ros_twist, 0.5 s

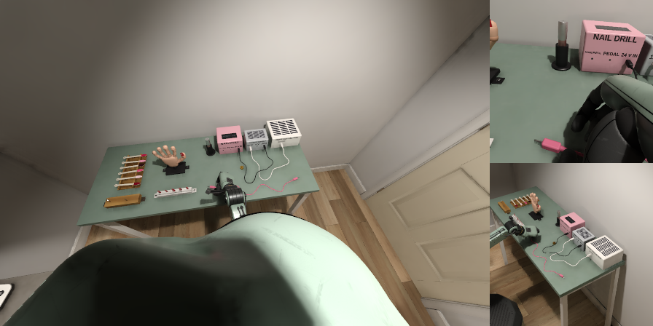R 382 336 26, -15 48 -87, 95 30 0, 14, tips 22 33 129, 23 80 130, 8 52 89, -13 49 79. Base. Head 25 56. Camera 94 31 834, 51 24 -83, 43 -90 0

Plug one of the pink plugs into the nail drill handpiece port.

twist: {linear: {x: -0.006, y: 0.024, z: -0.014}, angular: {x: 0.00, y: 0.00, z: 0.03}}
gripper: {position: 0.014}
thumb: {thumb_x: 0.000, thumb_y: 0.000, thumb_z: 0.000}
index: {index_x: 0.000, index_y: 0.000, index_z: 0.000}
middle: {middle_x: 0.000, middle_y: 0.000, middle_z: 0.000}
ring: {ring_x: 0.000, ring_y: 0.000, ring_z: 0.000}
cmd_vel: {linear: {x: 0.000, y: 0.000}, angular: {z: 0.000}}
head: {pan: 0.00, tilt: 0.00}
